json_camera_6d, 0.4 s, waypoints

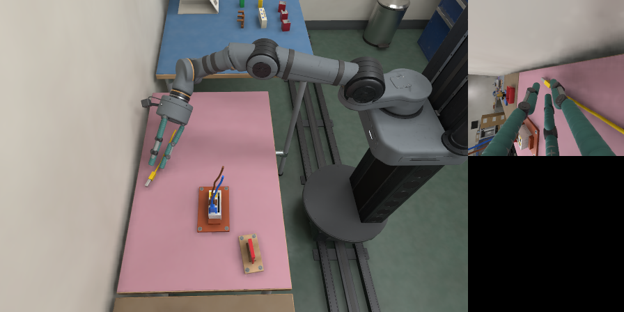R -239 18 920, -34 94 -3, -69 -23 68, 28. Base. Camera 811, 0 -56 -83
{"arm": {"position": [-0.239, 0.018, 0.920], "rotation": [-0.634, -0.253, -0.730, -0.694, -0.229, 0.682], "gripper": 0.028}, "base": [0.000, 0.000, 0.000]}

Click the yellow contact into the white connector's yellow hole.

{"arm": {"position": [-0.247, 0.044, 0.920], "rotation": [-0.633, -0.255, -0.731, -0.693, -0.232, 0.682], "gripper": 0.028}, "base": [0.000, 0.000, 0.001]}
